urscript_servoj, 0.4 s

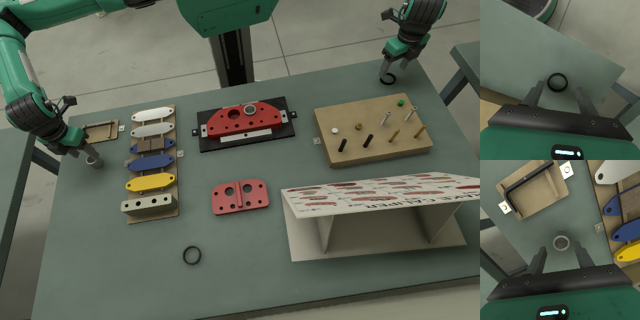R joints 115 98 -120 115 -95 87 -140, 401 -554 868, 0 0 -100, 38 92 0, 56. L joints 90 89 -103 127 -98 80 -133, 391 439 842, 0 1 -100, -15 99 1, 67. Torso joints 563. Base. Camera 918 -126 1541, -46 2 -89, 25 96 -11
servoj([2.0083, 1.7060, -2.0899, 2.0017, -1.6582, 1.5150, -2.4371]) # right
rq_move(125) # right
servoj([1.5659, 1.5615, -1.7890, 2.2238, -1.7110, 1.3999, -2.3208]) # left
rq_move(101) # left
set_torso([0.563])
set_base([0.000, 0.000, 0.0000])

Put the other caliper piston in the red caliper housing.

servoj([1.9677, 1.6911, -2.1196, 1.9968, -1.6775, 1.4472, -2.4253]) # right
